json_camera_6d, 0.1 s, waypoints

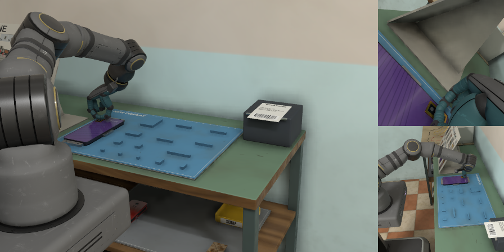R -243 -16 1277, 2 93 37, -89 -15 43, 0, tips 14 34 89, 16 42 90, 6 38 53. Base. Camera 1278, -3 -93 -36
{"arm": {"position": [-0.243, -0.016, 1.277], "rotation": [-0.455, 0.339, -0.823, -0.890, -0.149, 0.430], "gripper": 0.000, "thumb": [0.014, 0.034, 0.089], "index": [0.016, 0.042, 0.090], "middle": [0.006, 0.038, 0.053]}, "base": [0.000, 0.000, 0.000]}

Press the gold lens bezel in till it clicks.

{"arm": {"position": [-0.244, -0.034, 1.269], "rotation": [-0.455, 0.339, -0.824, -0.890, -0.144, 0.432], "gripper": 0.001, "thumb": [0.014, 0.029, 0.089], "index": [0.015, 0.050, 0.090], "middle": [0.006, 0.037, 0.059]}, "base": [-0.001, 0.000, 0.000]}
